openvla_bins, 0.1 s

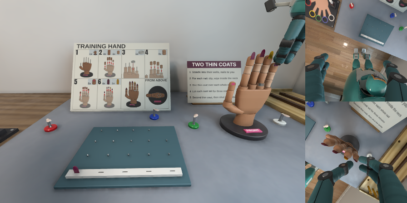R 342 -116 342, 0 85 53, 76 -34 55, 12, tips 0 -15 146, 12 14 146, -12 14 147. L -190 -173 34, 0 91 41, 94 -14 31, 126, tips 0 75 145, 12 -74 147, -12 -74 147. Base. Head -20 24. Camera 261, 0 -91 -41

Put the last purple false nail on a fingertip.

128 127 128 128 128 128 25 128 128 128 128 128 128 128 128 128 128 128 128 128 128 128 255 128 128 128 128 128 128 128 128 128 128 128 128 128 128
